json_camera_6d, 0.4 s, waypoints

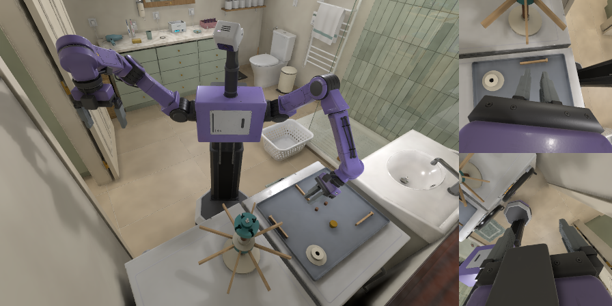R -387 -95 703, -4 71 70, -100 0 -6, 94. L 344 197 961, -63 66 42, -26 -68 68, 22. Base. Camera 1022, 4 -71 -70
{"right": {"position": [-0.387, -0.095, 0.703], "rotation": [0.041, 0.704, -0.709, -0.998, 0.003, -0.055], "gripper": 0.094}, "left": {"position": [0.344, 0.197, 0.961], "rotation": [-0.735, -0.321, -0.597, -0.256, -0.684, 0.683], "gripper": 0.022}, "base": [0.000, 0.000, 0.000]}

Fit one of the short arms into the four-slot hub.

{"right": {"position": [-0.387, -0.095, 0.703], "rotation": [0.042, 0.704, -0.709, -0.998, 0.003, -0.055], "gripper": 0.094}, "left": {"position": [0.457, 0.190, 1.088], "rotation": [-0.817, -0.082, -0.571, -0.386, -0.658, 0.647], "gripper": 0.022}, "base": [0.000, 0.000, 0.000]}
